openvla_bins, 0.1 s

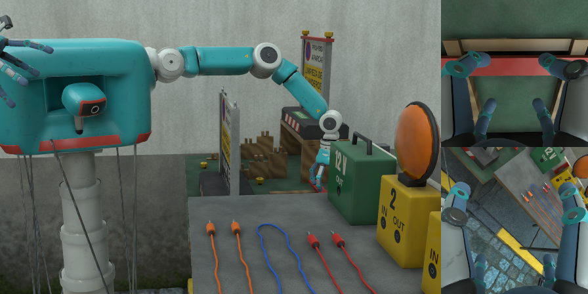R -416 -153 1044, 77 55 32, 19 28 -94, 126, tips 0 -73 123, 72 0 123, 0 72 123, -72 0 123. L 355 126 1598, 0 97 25, 76 16 -63, 79, tips 0 47 123, 47 0 123, 0 -46 123, -46 0 123. Base. Camera 1300, 0 -97 -25

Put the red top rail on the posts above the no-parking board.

128 128 128 128 128 128 255 128 128 128 128 128 128 128 128 128 128 128 128 128 130 129 128 128 128 161 128 128 128 128 128 128 128 128 128 128 128 128 128 128 128
